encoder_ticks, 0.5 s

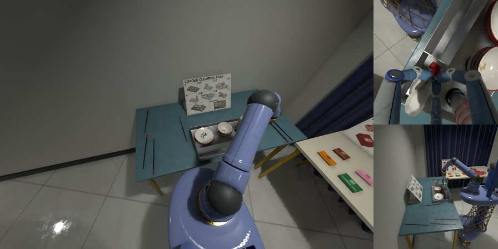R joints 40 56 -23 83 32 65 -78, 371 -360 868, -1 33 -94, 100 6 1, 9, tips 0 -16 133, 9 5 131, -8 7 131. Torso joints 583. Base. Camera 14 134 1601, 61 -14 -78, -23 -97 0
2505,2684,1791,2989,2408,2790,1156,9,0,-16,133,9,5,131,-8,7,131,583,0,0,2048

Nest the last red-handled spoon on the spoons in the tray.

2514,2734,1798,2968,2429,2774,1194,6,0,-12,130,10,4,132,-9,4,131,583,0,0,2048
